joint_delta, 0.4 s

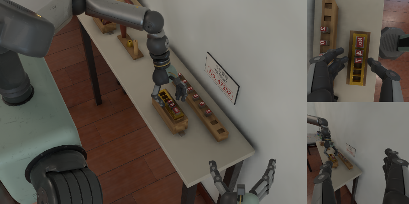R joints -26 53 32 125 -38 24 137, 493 -276 1142, 63 77 -7, 77 -61 20, 126, tips 0 -75 145, 23 74 147, 0 74 147, -23 74 147. L joints 76 49 -86 100 -69 1 141, 531 171 920, 4 -35 -94, -100 -3 -3, 47, tips 0 33 145, 23 -42 147, 0 -32 146, -23 -42 147. Torso joints 782. Base. Camera 82 -603 1989, 28 57 -77, 89 -45 -1

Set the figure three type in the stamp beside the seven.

R501501499499500500500500 L543485495388470555419499t500501500i500500500m500500500r500500500 B500500500
